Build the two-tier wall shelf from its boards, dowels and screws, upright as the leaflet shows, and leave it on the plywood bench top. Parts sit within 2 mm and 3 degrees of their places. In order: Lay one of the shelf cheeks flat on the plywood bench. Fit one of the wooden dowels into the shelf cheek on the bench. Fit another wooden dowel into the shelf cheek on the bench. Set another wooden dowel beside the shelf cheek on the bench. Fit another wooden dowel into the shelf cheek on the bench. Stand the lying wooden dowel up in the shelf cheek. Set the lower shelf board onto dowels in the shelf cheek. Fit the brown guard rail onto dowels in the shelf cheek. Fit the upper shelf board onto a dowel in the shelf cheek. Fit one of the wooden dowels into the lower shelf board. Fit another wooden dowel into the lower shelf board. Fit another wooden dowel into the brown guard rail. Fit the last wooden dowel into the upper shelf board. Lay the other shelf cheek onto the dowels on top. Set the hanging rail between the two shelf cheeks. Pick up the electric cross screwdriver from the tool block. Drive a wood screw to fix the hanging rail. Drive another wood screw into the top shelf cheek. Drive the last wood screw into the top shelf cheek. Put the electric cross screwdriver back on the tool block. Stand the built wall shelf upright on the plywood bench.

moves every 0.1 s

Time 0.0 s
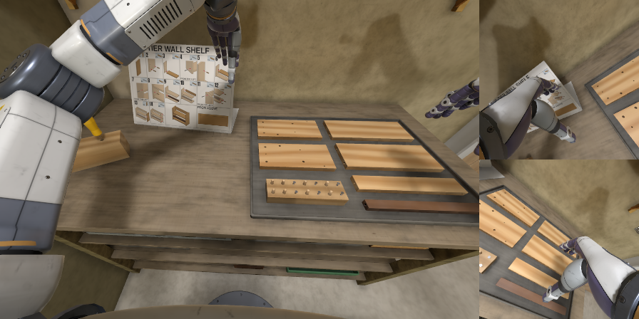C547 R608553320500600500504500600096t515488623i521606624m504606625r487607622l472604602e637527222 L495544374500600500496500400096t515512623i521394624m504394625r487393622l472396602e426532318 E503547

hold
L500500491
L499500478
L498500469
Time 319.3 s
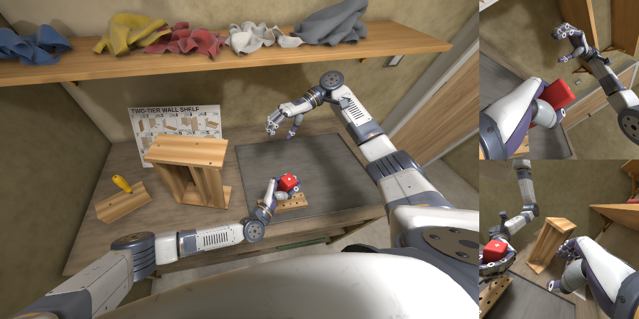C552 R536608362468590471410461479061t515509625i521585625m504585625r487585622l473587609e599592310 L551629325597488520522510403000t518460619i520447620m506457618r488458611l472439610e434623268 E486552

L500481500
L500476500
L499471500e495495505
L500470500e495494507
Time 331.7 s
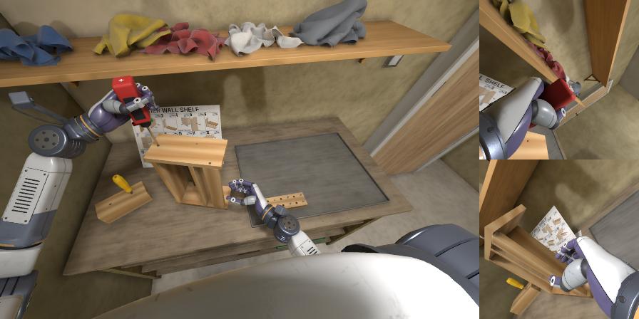C552 R492642324401508514514499599038t515520625i521573625m504573625r487575622l472576609e579629225 L446559343599489501502512401000t519460619i521447620m506457618r489458611l473439610e384607247 E486552

R498502503
hold
R498501503
R498501502499500500500
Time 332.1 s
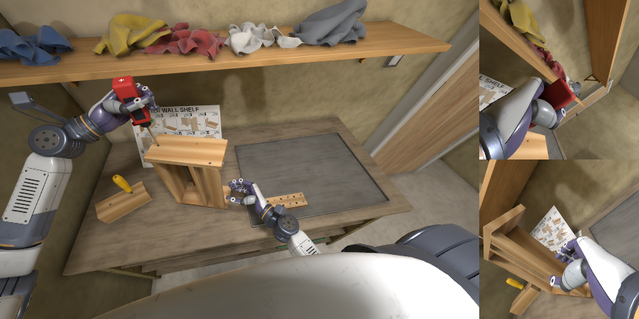C552 R492643324401508514514499599038t515520625i521573625m504573625r487575622l472576609e578629225 L446559343599489501502512401000t519460619i521447620m506457618r489458611l473439610e384607247 E486552

hold
hold
R496501502 L499509503
R491501502 L499508503
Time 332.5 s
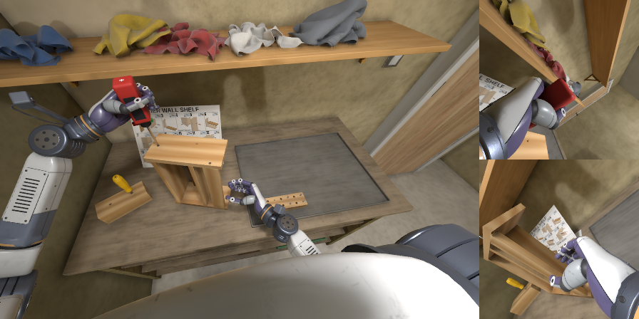C552 R491643324401508514514500599038t515520625i521573625m504573625r487575622l472576609e579629226 L446559343599489501502512401000t519460619i521447620m506457618r489458611l473439610e384607247 E486552

R486502503 L498507502
R484502504 L498506502
R484502503
R485502503
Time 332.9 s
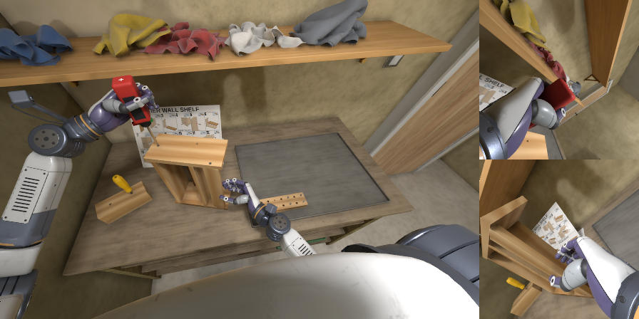C552 R485643325401508514514500599038t515520625i521573625m504573625r487575622l472576609e577630228 L446558343599488500502511401000t519460619i521447620m506457618r489458611l473439610e384606247 E486552

R487501502500499500500
R488501502
R489502502
R490501502
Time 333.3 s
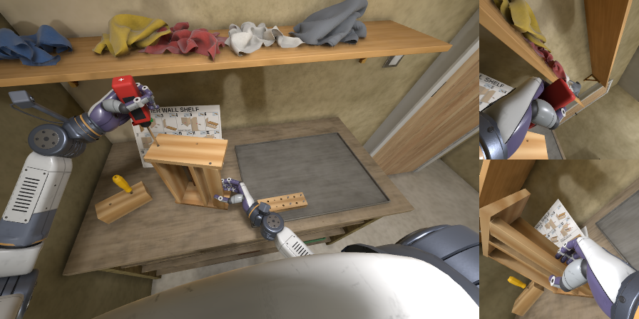C552 R480643326401508513513500599038t515520625i521573625m504573625r487575622l472576609e576632232 L446559343599488500502511401000t519460619i521447620m506457618r489458611l473439610e384606247 E486552

R493501502
hold
L500506501
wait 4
R500500500
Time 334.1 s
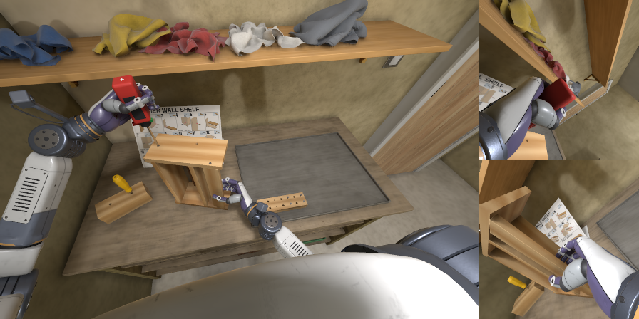C552 R479644326401508513513500599038t515520625i521573625m504573625r487575622l472576609e576632233 L446559343599488500502511401000t519460619i521447620m506457618r489458611l473439610e384606247 E486552

hold
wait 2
Rt500506500i500495500m500495500r500494500l500495500
hold
R499500501499500500500t500506500i500495500m500495500r500494500l500495500
